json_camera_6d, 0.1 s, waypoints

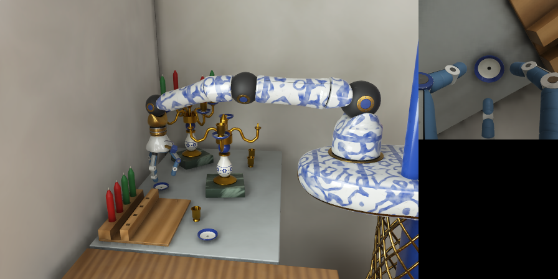R -173 123 1388, 3 95 30, -98 8 -17, 69, tips 0 -42 146, 37 22 146, -37 21 146. Base. Camera 1395, -3 -95 -30
{"arm": {"position": [-0.173, 0.123, 1.388], "rotation": [0.189, 0.293, -0.937, -0.982, 0.083, -0.172], "gripper": 0.069, "thumb": [0.000, -0.042, 0.146], "index": [0.037, 0.022, 0.146], "middle": [-0.037, 0.021, 0.146]}, "base": [0.000, 0.000, 0.000]}

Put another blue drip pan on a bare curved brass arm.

{"arm": {"position": [-0.173, 0.166, 1.400], "rotation": [0.197, 0.286, -0.938, -0.980, 0.079, -0.182], "gripper": 0.070, "thumb": [0.000, -0.042, 0.146], "index": [0.037, 0.021, 0.147], "middle": [-0.037, 0.021, 0.146]}, "base": [0.000, 0.000, 0.001]}
